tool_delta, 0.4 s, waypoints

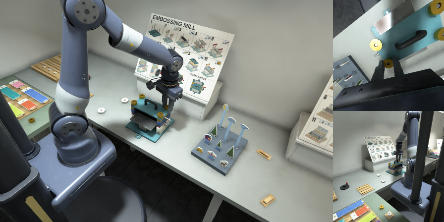R 35 589 687, -1 100 0, -69 -1 72, 25. Base. Camera 702, 3 66 75, 100 -5 0

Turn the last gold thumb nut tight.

R500499499500500500510 B500500500
